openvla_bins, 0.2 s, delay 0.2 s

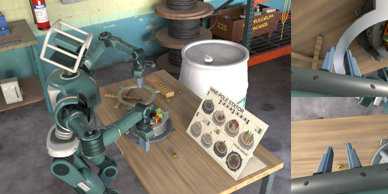R -5 237 1504, 6 85 53, -59 -40 70, 30. L -31 -75 1951, 5 85 52, -22 52 -83, 23. Base. Camera 1130, -5 -85 -53

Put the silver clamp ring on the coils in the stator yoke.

128 128 128 128 128 128 69 140 147 104 127 119 123 1 128 128 128
